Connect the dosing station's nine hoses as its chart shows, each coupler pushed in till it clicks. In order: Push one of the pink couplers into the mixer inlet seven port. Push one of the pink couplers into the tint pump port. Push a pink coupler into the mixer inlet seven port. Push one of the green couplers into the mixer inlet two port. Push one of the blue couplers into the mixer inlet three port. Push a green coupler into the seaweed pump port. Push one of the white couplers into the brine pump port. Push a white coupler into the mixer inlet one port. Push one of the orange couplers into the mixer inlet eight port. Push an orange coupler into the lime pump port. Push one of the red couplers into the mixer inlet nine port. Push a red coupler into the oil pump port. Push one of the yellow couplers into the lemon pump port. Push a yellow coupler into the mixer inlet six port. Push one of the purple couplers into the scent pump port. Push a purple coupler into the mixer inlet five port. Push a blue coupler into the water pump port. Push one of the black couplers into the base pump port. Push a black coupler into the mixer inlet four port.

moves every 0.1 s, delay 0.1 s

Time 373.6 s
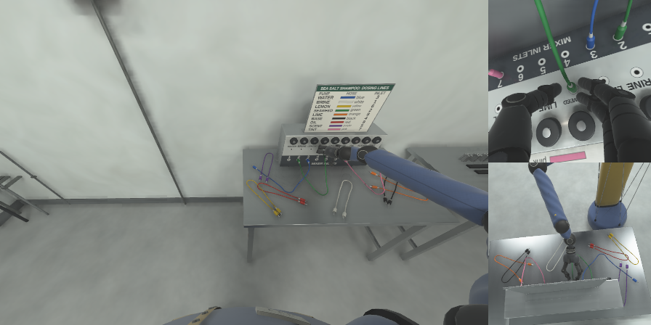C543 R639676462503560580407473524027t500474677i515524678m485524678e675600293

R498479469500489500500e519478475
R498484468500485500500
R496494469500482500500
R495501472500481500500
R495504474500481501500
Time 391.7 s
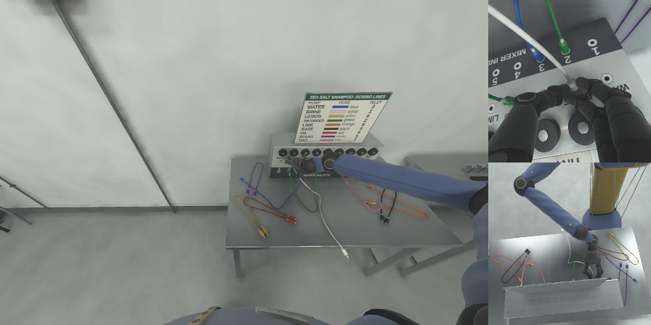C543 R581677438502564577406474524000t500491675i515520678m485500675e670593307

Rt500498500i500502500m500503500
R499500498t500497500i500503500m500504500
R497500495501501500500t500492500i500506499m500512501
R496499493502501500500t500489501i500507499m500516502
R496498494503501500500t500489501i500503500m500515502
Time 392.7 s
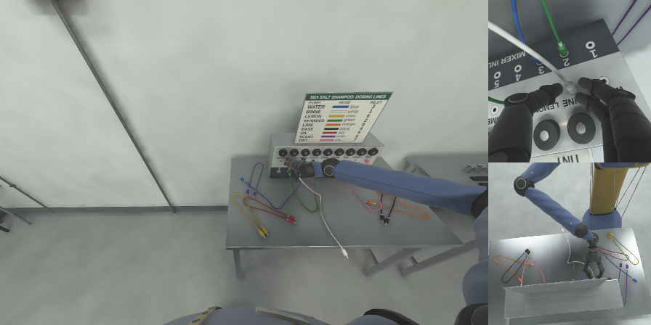C543 R580677435503561580407473524023t500477677i515523678m485521678e670595304

hold
Rt500505500i500495500m500496501
Ri500495500
Rt500505500i500495500m500495500
Rt500505500i500494500m500494500
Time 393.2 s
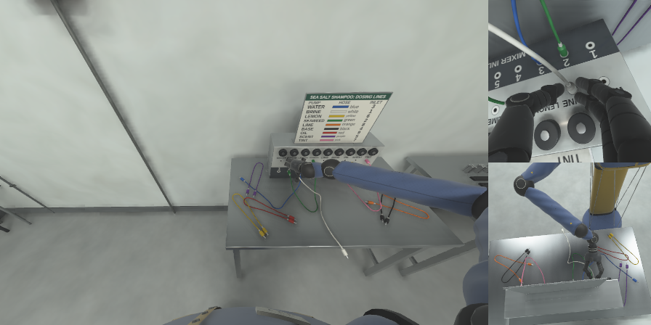C543 R580677435503560580407473524014t500481677i515518678m485518679e671595304

Rt500505500i500495500m500494500
Rt500505500i500494500m500494500
Rt500501500i500494500m500494500
Rt500499500i500494500m500497500
Rt500506497i500497498m500495498
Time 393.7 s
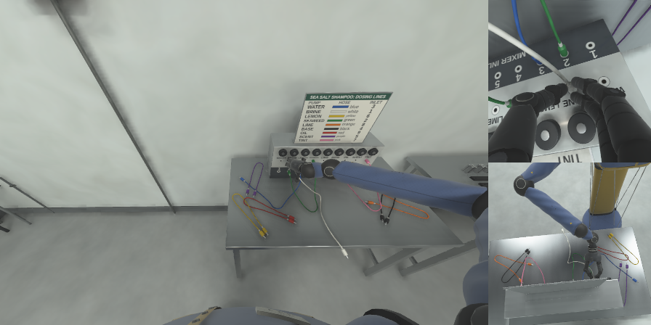C543 R580677435503560580407473524003t500485677i515511679m485512679e671595304

Rt500508497
R499499500t500508497i500498498m500496498
R499499502t500506498i500497499
R499499504m500495498e498498504
R499499506
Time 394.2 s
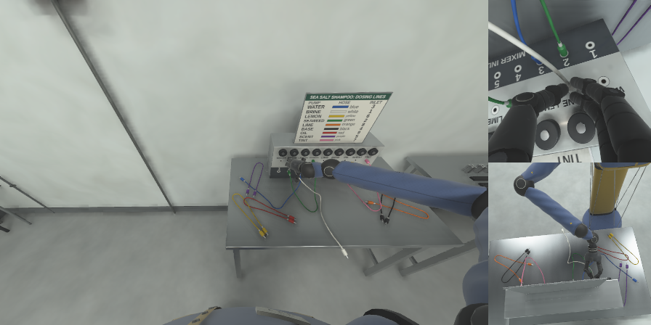C543 R580677435503560580407473524001t500487676i515510678m485511678e670594305

R499499508
R499499509
R499499511
R499499512
R499499512
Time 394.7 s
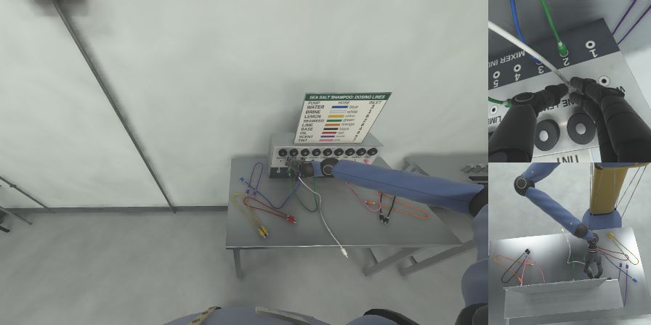C543 R580677437503561579407473524001t500486676i515510678m485510678e670594307

hold
hold
hold
hold
R499499505t500504499i500498499m500497499
R499499502t500498500i500505500m500504500
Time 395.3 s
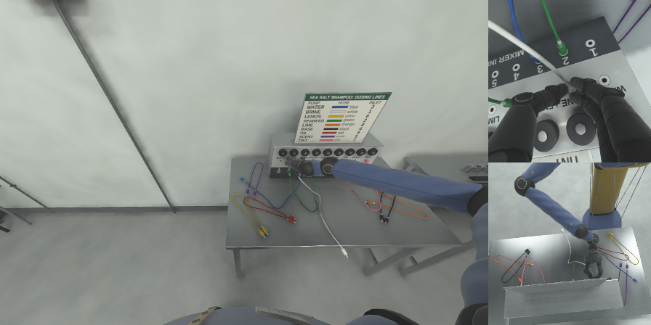C543 R580677438503561579407473524001t500487676i515510678m485510678e669594308

R498499500t500490501i500512500m500511500
R498499499t500487501i500514500m500513500
R498498497t500488501i500512501m500511500
R498497494t500494500i500506500
R498496491t500499500i500502500
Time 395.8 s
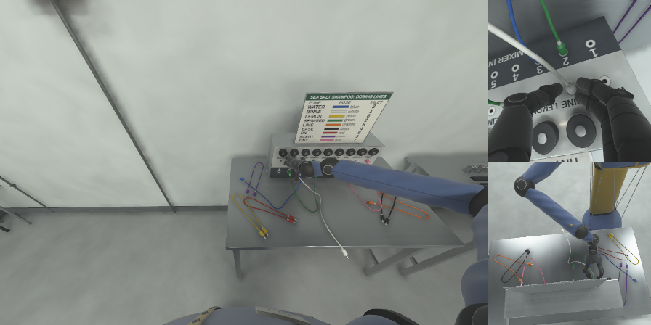C543 R580678436503560580407473524027t500474677i515524678m485523678e670594305

R499495489
R500494485
R500493481500499499500
R500488478500493499500
R501483478500485500500e522478473
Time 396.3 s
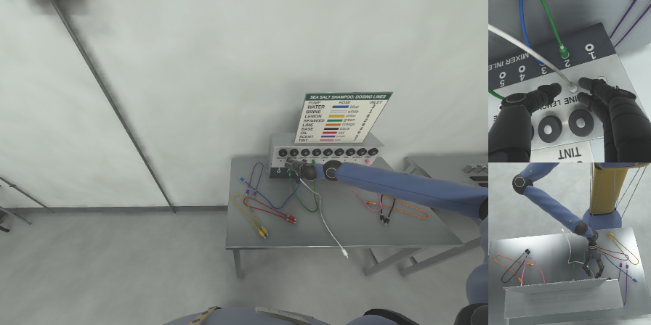C543 R580675429502560580406473522028t500474677i515525678m485525678e674592299

R504486478500482501500e524476468
R506491479500481501500e521480468
R507496481500480500500
R508498482500480500500
R509501482500481501500
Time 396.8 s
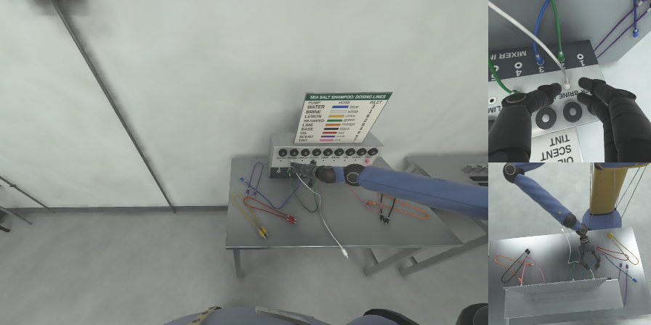C543 R582671419478560577404474494028t500474677i515525678m485525678e683583287

R509502482500481501500
R509502482500480501500
R509503482500480500500
R510504483500481500500
R509504483500481501500
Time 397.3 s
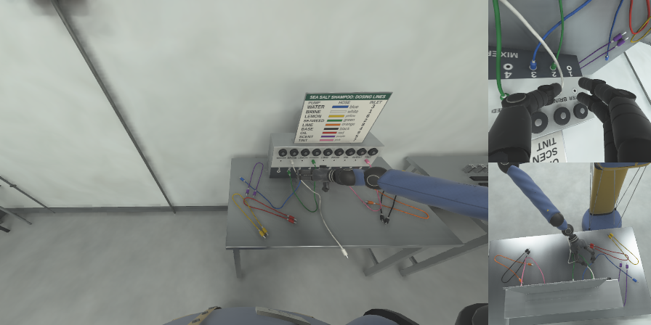C543 R586672409453560565412474461028t500474677i515525678m485525678e688577275

R509504483500481501500
R509505482500481500500
R509504482499480500500
R510504482499480500500e499495506
R510505482500481500500
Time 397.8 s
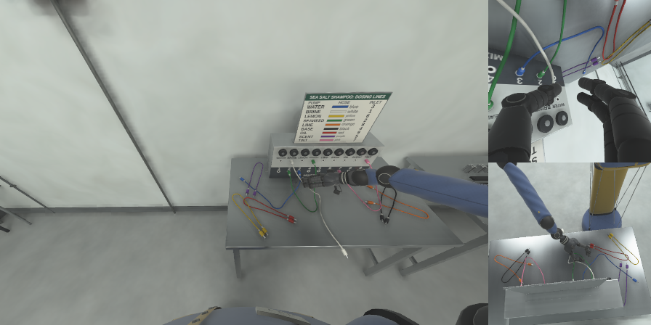C543 R591675399433560545431473433028t500474677i515525678m485525678e690574272

R509505482500481500500
R509505481499481500500
R509504482499481500500
R509505481499480500500
R508505482500482499500
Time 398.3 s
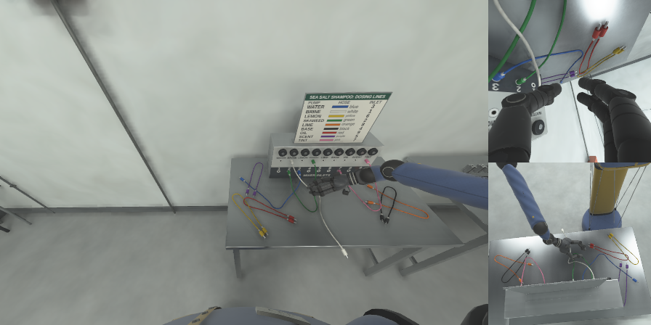C543 R596679389422560519458473413028t500474677i515525678m485525678e689573276

R505503489500488499500
R501499496
hold
hold
R503502491500492500500
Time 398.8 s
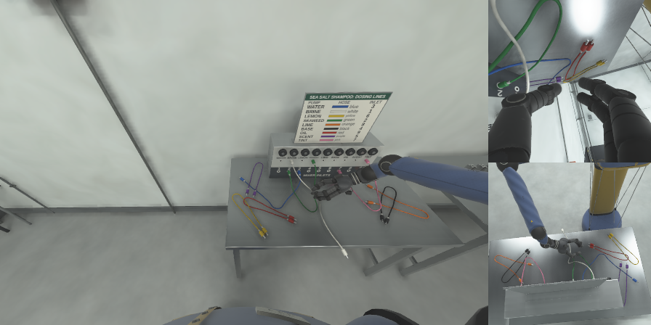C543 R598680384420560505474473407028t500474677i515525678m485525678e687573280

R508505482500484500500
R509506480499481500500
R509506479499481499500
R509505479500481499500e485491534
R509504478500480500500e482491537
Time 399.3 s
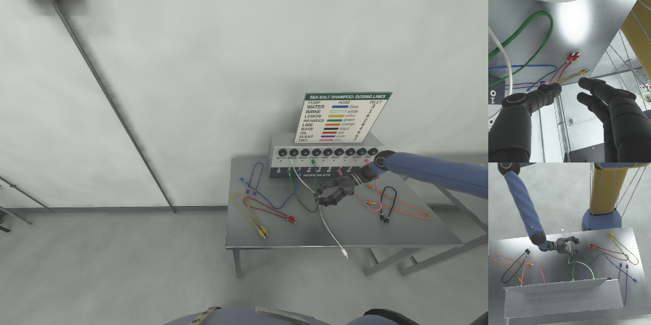C543 R603684375421560485497473404028t500474677i515525678m485525678e683572290

R509504478499480500500e479493539
R509506478499480499500e478494542
R508505479499480499500e475491542
R508505479499480499500
R508505479499480499500
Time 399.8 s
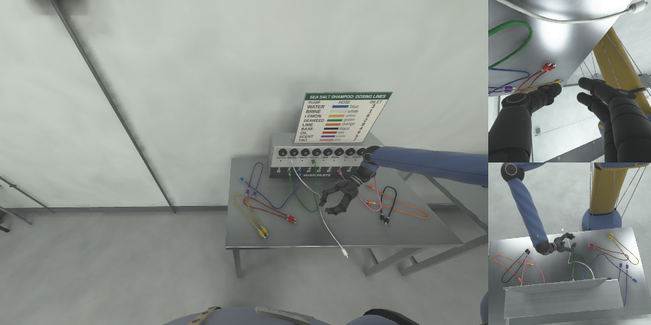C543 R608687363431560460531474408028t500474677i515525678m485525678e675567306

R508506478500480499500e472487541
R508505478500480499500e471484541
R509504478499480499500e469488537
R509505478499480499500e471495534
R508505478500480499500e473494531
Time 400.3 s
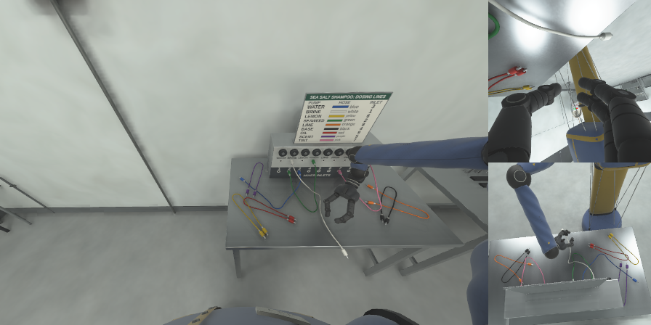C543 R615691350451560437563474427028t500474677i515525678m485525678e662560325

R507506477500480499500e475495528
R507505478499480499500e475499525
R508505478499480499500e478502522
R508505478500480500500e480499520
R507506478500481500500
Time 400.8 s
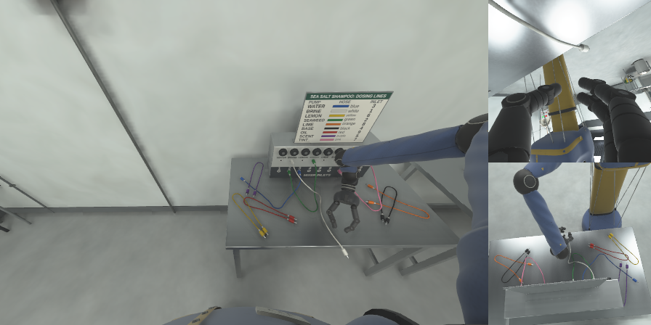C543 R620695338476560424584473453028t500474677i515525678m485525678e653557334

R506506479500481499500
R507506480500481499500
R506506481500481500500
R505507482500481500500
R503508485500481499500
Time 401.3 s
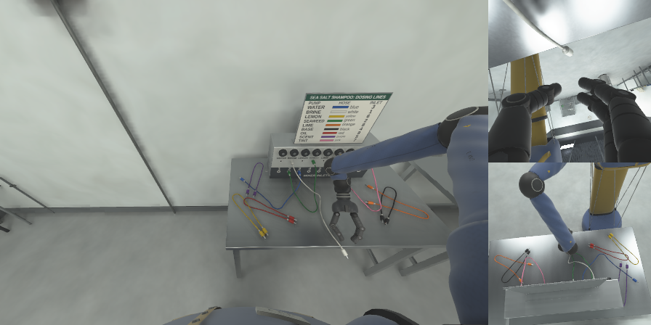C543 R625700327504560420595474485028t500474677i515525678m485525678e646557341

R502510488500481499500e483510512
R500511492500481500500e483513512
R499509495500485500500e485513511
R498507498501489499500
R498503499501494500500
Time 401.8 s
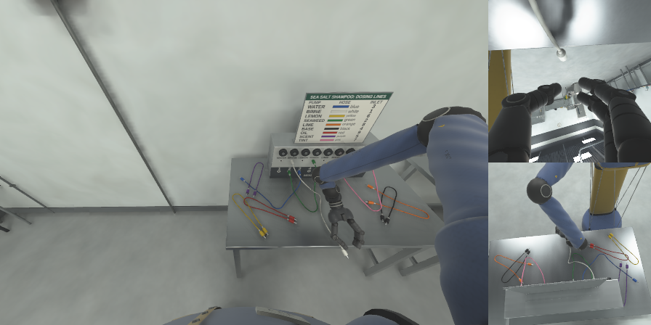C543 R627705323527560424595474514028t500474677i515525678m485525678e640560346

R499500499
hold
hold
R499503499504502501500
R499509499507504503500t500504499i500498500m500498500
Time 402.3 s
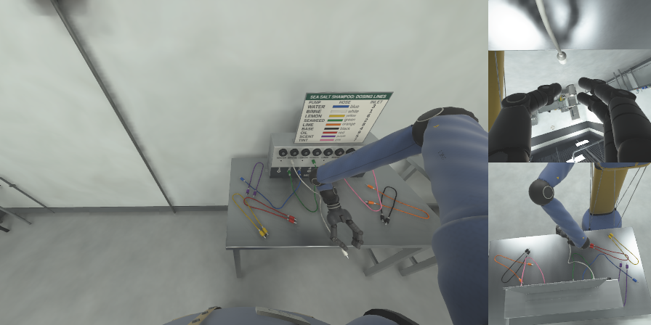C543 R627706323531561427595474518028t500474677i515525678m485525678e640560346

R501515497511505505500t500502500
R501520497514506506500t500504499i500497500m500497500
R500520498513506505500t500499500i500501500m500501500e534509470
R499517499510504503500i500500501m500500501e529515471
R499512499506502502500
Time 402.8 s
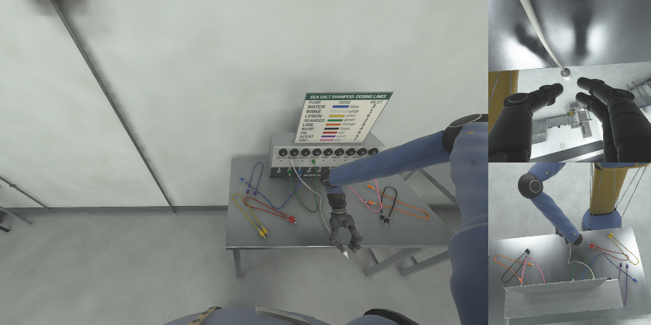C543 R626717323519576438598479504024t500477676i515523678m485523678e655563332

R499508499
R498503499m500499500
Ri500500499
hold
hold
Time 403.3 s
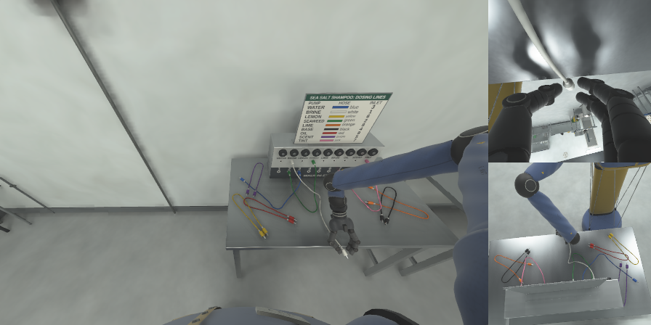C543 R627721323518578440598480503025t500475676i515523679m485523679e657565330

hold
R499500499
R498502499500501500500
R498503499
R499503499
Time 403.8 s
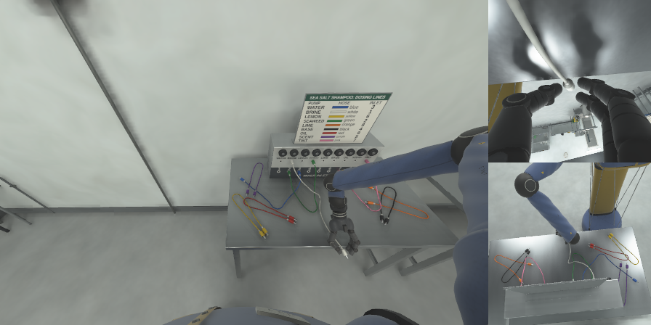C543 R626722323517578440598480502025t500475676i515523678m485523679e657566330

hold
hold
Rt500503500i500497500m500494499
Rt500504500i500496500
Rm500494499
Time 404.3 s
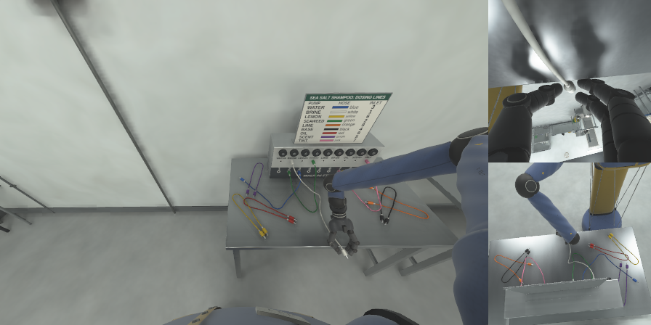C543 R626723323517578440598480502020t500478676i515522678m485519678e657567331

Rt500504500i500495500m500495500
Rt500504500i500495500m500496500
Ri500495500m500496501
Rt500504500i500494499m500495500
Rt500499500i500493499m500495500
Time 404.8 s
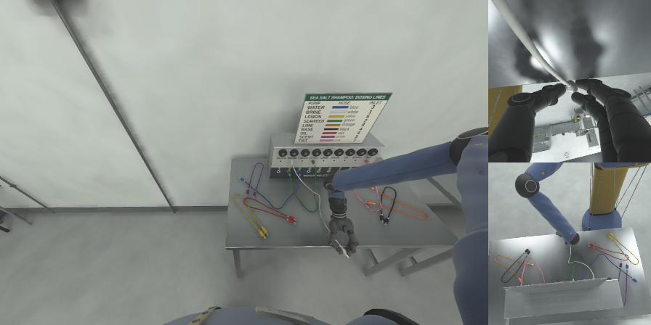C543 R626723323517578440598480501011t500482676i515519679m485513679e657567331

Ri500498499m500494499
Rt500505498i500495498m500496498
Rt500517493i500488495m500491495
Rt500525489i500480492m500483491
Rt500523489i500479491m500481490
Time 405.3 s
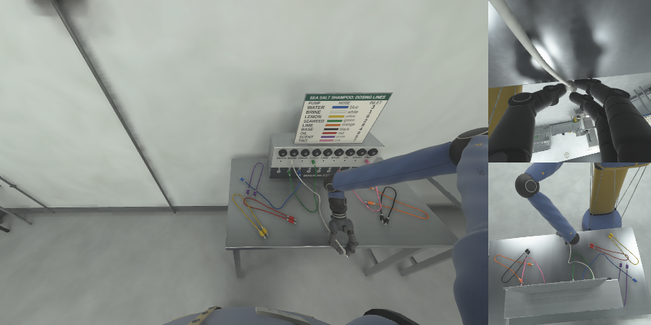C543 R626723323517578440598480501006t500485675i515517678m485510678e657567331

Rt500518492i500480492m500482492
Rt500518492i500478491m500481491
Rt500520491i500477490m500480490
R499498500t500520490
R499494500
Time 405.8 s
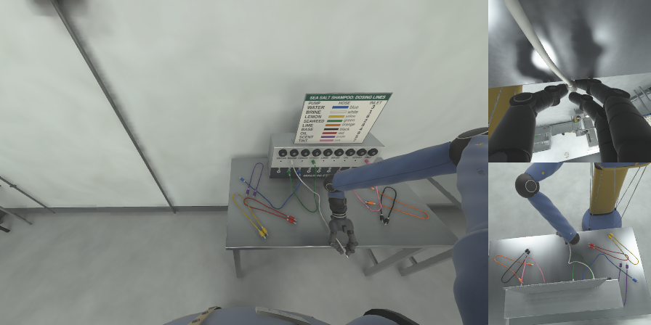C543 R626723323517578440598480502004t500486675i515518678m485509678e657567331

R499488500
R499481499t500518492i500478491m500482491
R499477498t500513495i500482493m500486493
R500478499
R500482499t500513495
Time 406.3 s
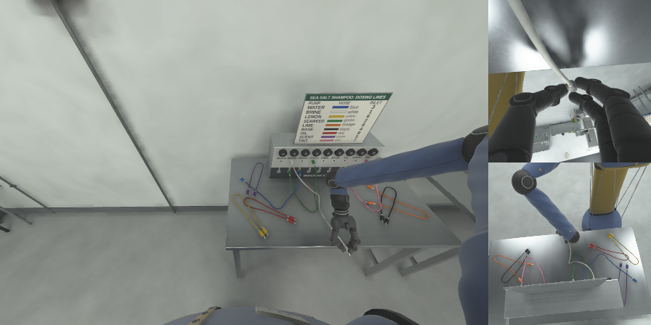C543 R626715323517579441598480502004t500486675i515518678m485509678e659562328

R499489499
hold
hold
hold
R495497502499504500500
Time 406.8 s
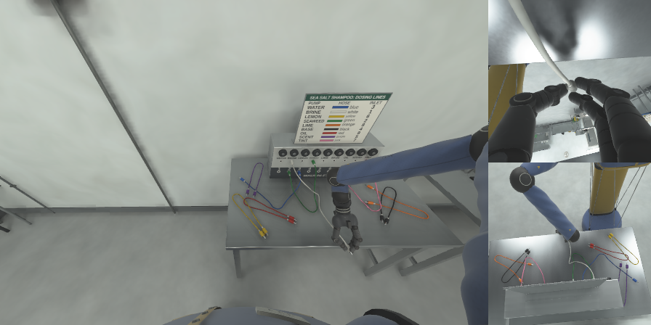C543 R626711323517578440598480502005t500486675i515518678m485509678e661560327

R489496504499509500500
R484495507499514499500
R481494509499517499500
R480493510499519500500
R480493510499519500500t500516493i500480491m500485492e504502495
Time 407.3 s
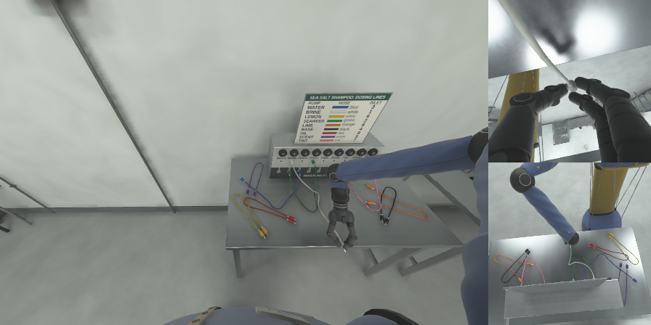C543 R618709328501577436595479477005t500486675i515518678m485509678e662561326

R480493510498519500500t500518492i500478490m500483491
R479493511499519501500t500521490i500476489m500481490
R480493511499519501500
R480493510499519501500
R480493511499519501500t500520491
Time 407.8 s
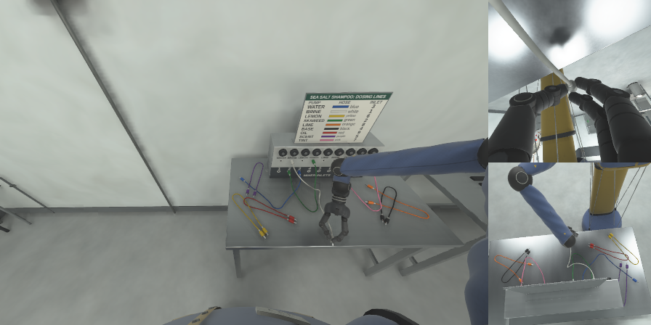C543 R607705334479575438581478446004t500486675i515518678m485509678e665563321

R480493512499519501500
R480493513499520501500
R479493514499520501500
R479492514499519501500
R480492515500519501500
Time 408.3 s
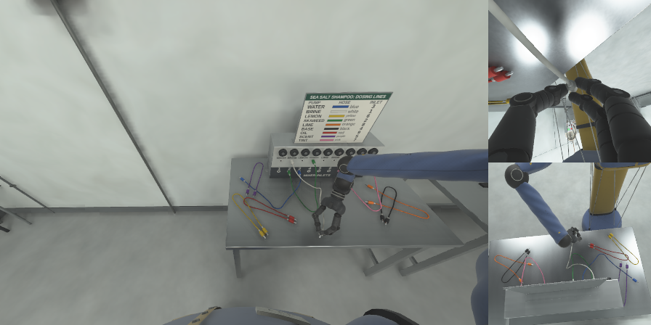C543 R597702342459573446560477424004t500486675i515518678m485509678e670565315

R480492516500520502500
R480492517500520502500e512506481
R480492517500519502500e510504484
R479491518500519502500e510507483
R479491519500520502500
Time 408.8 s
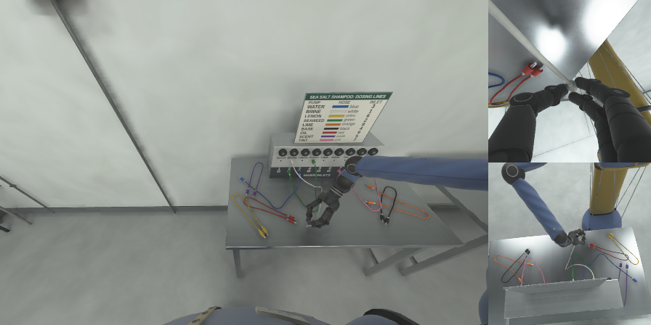C543 R585698353440571464528476407004t500486675i515518678m485509678e677569304

R479492519500520501500
R480492518500520501500
R480492518501520502500
R481493518501520502500
R483494519501519502500
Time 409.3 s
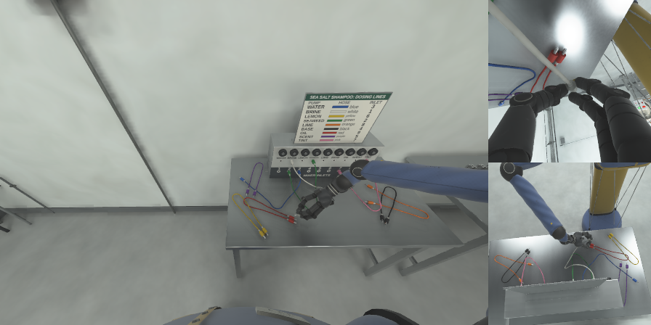C543 R575694364430570484497475403004t500486675i515518678m485509678e681572296

R484496518501519502500
R486497517501520502500
R487497517501520502500t500519491i500475488
R488498518501520502500e504505489
R489500517501520501500
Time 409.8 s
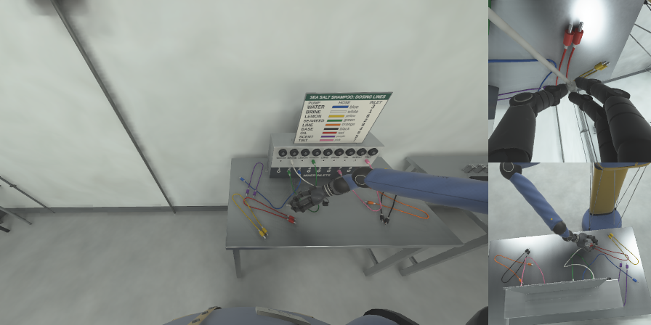C543 R568693375427568509465474410004t500486675i515518678m485509678e683576289

R489500518502520501500
R490501517502520501500
R491501517502520501500
R492503516502519501500
R493503517502519501500
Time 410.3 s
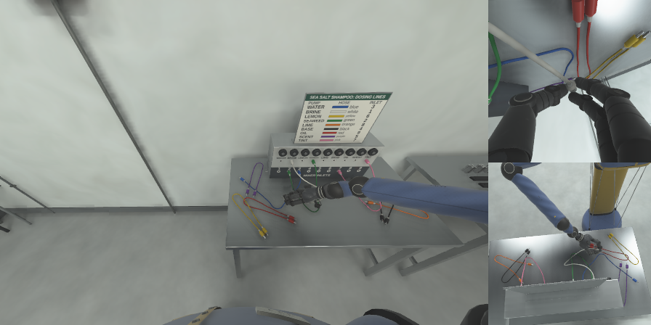C543 R563694387435566538433474430004t500486675i515517678m485509678e683582286

R492503517502520501500
R492503517502520501500e494512507
R493503517502520501500
R493503518502519501500
R493504518502519501500
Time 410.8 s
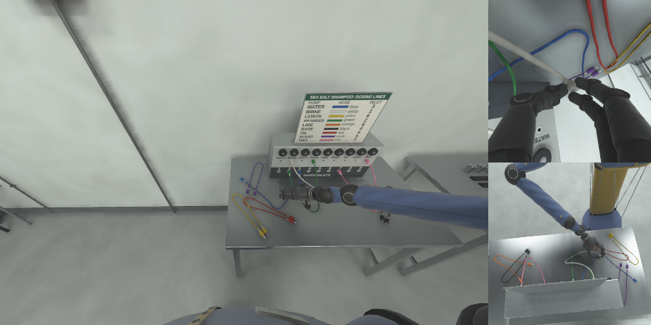C543 R561696397449564558415474454004t500486675i515517678m485509678e681587289

R494504519502520500500
R495504521502520500500
R496504522502520500500
R498504524502520500500e482519520
R500504526502519499500
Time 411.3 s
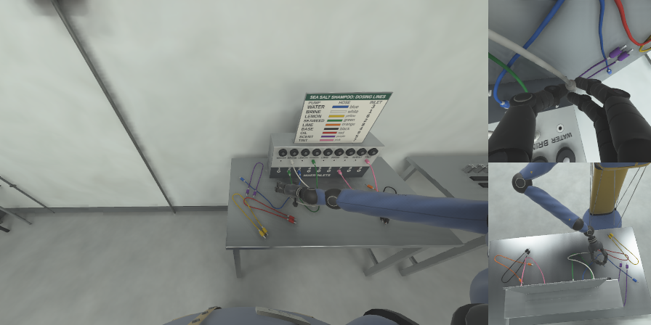C543 R559699409471562573405472486002t500486675i515517678m485506677e674597297

R503505528502519499500
R505505529502518499500
R507505528502516499500
R507504526501514499500e482512517
R505503520501511499500
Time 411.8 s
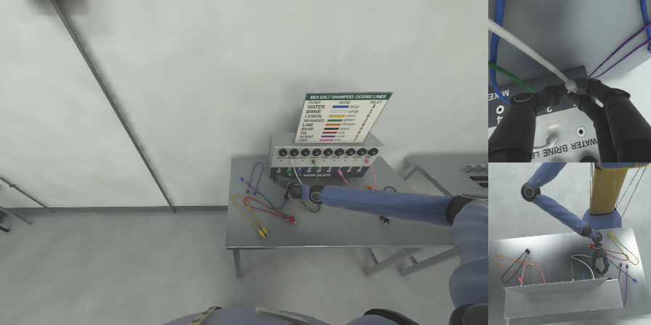C543 R563702425495560580405472515002t500486675i515517678m485506677e664607307

R503501513501507499500
R502500505t500519492i500474488m500485492
Rt500517493i500476489m500487493
R499498498500501499500t500511496i500480491m500491495
hold
